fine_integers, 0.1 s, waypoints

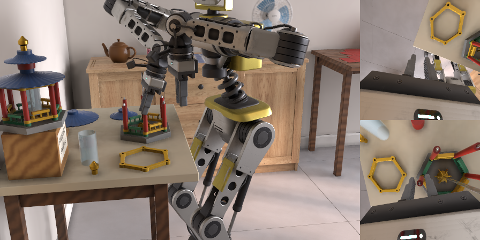R 336 47 916, 34 -6 -94, -18 -98 0, 26. L 320 310 1013, 0 0 -100, -17 -98 0, 22. Base. Camera 825 1357 1358, -41 -85 -33, -90 44 -2
33606,4686,91590,30512,-2757,5428,2647,32040,30983,101344,-31262,2754,10,2196,0,0,0

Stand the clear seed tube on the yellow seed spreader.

33797,4774,93512,30498,-2757,5349,2647,32009,31036,101348,-31258,2694,51,2196,-5,3,1
